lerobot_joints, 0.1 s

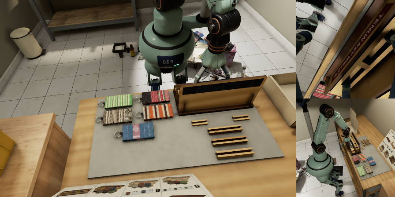R joints -19 17 131 -3 28 22, 313 117 71, -5 0 -100, 100 -1 -5, 132, tips 0 -69 146, 65 40 146, -65 40 146. Torso joints 285. Base. Camera 845 -143 612, -65 -1 -76, 9 99 -8
{"j1.pos": -19.0, "j2.pos": 16.9, "j3.pos": 130.9, "j4.pos": -3.5, "j5.pos": 28.1, "j6.pos": 22.3, "grip.pos": 93, "thumb_x.pos": 0.0, "thumb_y.pos": -69.5, "thumb_z.pos": 146.4, "index_x.pos": 65.1, "index_y.pos": 40.4, "index_z.pos": 146.1, "middle_x.pos": -65.1, "middle_y.pos": 39.7, "middle_z.pos": 146.2, "t1.pos": 284.7, "forward.pos": 0.0, "left.pos": 0.0, "turn_left.pos": 0.0}

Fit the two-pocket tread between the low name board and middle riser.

{"j1.pos": -19.0, "j2.pos": 17.0, "j3.pos": 130.8, "j4.pos": -3.6, "j5.pos": 28.2, "j6.pos": 22.6, "grip.pos": 98, "thumb_x.pos": 0.0, "thumb_y.pos": -69.3, "thumb_z.pos": 146.3, "index_x.pos": 72.1, "index_y.pos": 38.4, "index_z.pos": 141.1, "middle_x.pos": -72.1, "middle_y.pos": 37.7, "middle_z.pos": 141.2, "t1.pos": 284.7, "forward.pos": 0.0, "left.pos": 0.1, "turn_left.pos": 0.0}
